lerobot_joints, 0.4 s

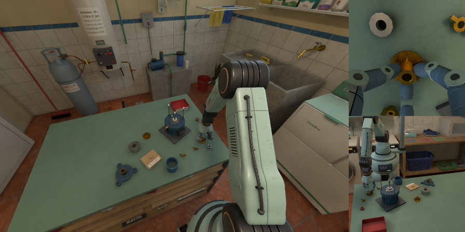R joints 21 44 105 3 27 -72, 454 -175 849, 0 0 -100, 66 75 0, 21, tips 0 -18 147, 16 10 147, -15 9 147. Torso joints 320. Base. Camera 44 182 1573, 66 -25 -71, -35 -94 0
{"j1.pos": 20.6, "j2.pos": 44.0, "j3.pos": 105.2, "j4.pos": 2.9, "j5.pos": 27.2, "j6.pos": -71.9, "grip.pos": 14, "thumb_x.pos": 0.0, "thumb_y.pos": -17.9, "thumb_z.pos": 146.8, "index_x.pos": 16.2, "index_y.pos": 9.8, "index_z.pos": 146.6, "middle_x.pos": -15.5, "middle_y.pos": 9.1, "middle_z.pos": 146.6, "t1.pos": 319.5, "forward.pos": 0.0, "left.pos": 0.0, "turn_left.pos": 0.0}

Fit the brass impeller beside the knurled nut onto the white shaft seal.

{"j1.pos": 20.6, "j2.pos": 41.4, "j3.pos": 105.8, "j4.pos": 2.7, "j5.pos": 29.1, "j6.pos": -71.7, "grip.pos": 2, "thumb_x.pos": 0.0, "thumb_y.pos": -5.5, "thumb_z.pos": 141.6, "index_x.pos": 3.0, "index_y.pos": 1.7, "index_z.pos": 139.4, "middle_x.pos": -2.2, "middle_y.pos": 1.0, "middle_z.pos": 139.3, "t1.pos": 319.5, "forward.pos": 0.0, "left.pos": 0.0, "turn_left.pos": 0.0}
